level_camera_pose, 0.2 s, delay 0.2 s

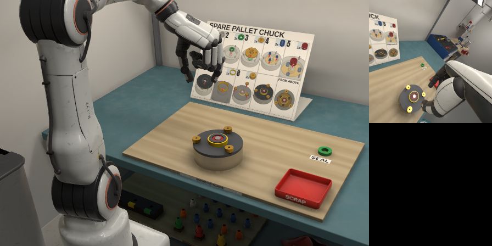R 21 499 1157, 0 100 1, 98 0 -19, 27, tips 22 31 177, 22 98 178, 9 62 106, -14 57 94, -30 55 84. Base. Camera 776, -3 49 87, 100 6 0
R505625539500600501598500481027t500500500i500500500m500500500r500500500l500500500 B500500500

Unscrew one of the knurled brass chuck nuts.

R505639540500600500580500440024t499504500i499499500m500500499r499500500
